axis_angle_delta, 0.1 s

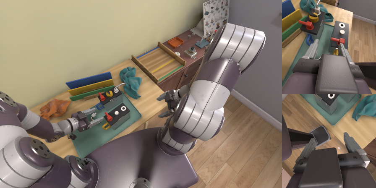R 242 -233 1131, 20 54 -82, 94 -35 0, 94. L 346 116 1086, 34 -75 -56, -91 -41 -1, 67. Base. Camera 4 -24 1749, 49 -19 -85, -36 -93 0

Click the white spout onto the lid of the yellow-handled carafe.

right position: 0.0 0.0 0.0
left position: 3.0 2.5 -2.6; rotation: 0.86 0.22 0.46 9.7; gripper: 3.9
base: 0.0 0.0 0.0
